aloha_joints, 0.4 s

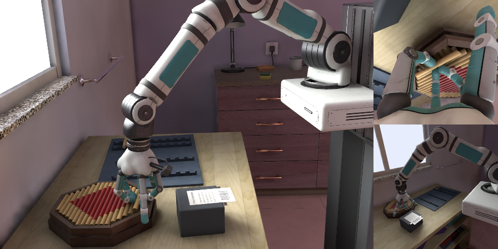R joints -21 53 82 -3 40 33, 665 218 51, 9 -1 -100, 98 -17 9, 11, tips 0 -14 133, 102 -33 138, 8 11 133, -8 11 133, -101 -33 139. Torso joints 713. Base. Camera 649 1249 588, -11 -94 -31, -99 13 -4
[-0.360, 0.926, 1.429, -0.059, 0.701, 0.576, 0.07, 0.000, -0.014, 0.133, 0.102, -0.033, 0.138, 0.008, 0.011, 0.133, -0.008, 0.011, 0.133, -0.101, -0.033, 0.139, 0.713, 0.000, 0.000, 0.000]

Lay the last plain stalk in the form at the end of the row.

[-0.356, 0.939, 1.403, -0.058, 0.714, 0.570, 0.13, 0.000, -0.018, 0.133, 0.106, -0.034, 0.136, 0.010, 0.015, 0.133, -0.011, 0.015, 0.133, -0.106, -0.034, 0.136, 0.713, 0.000, 0.000, 0.000]
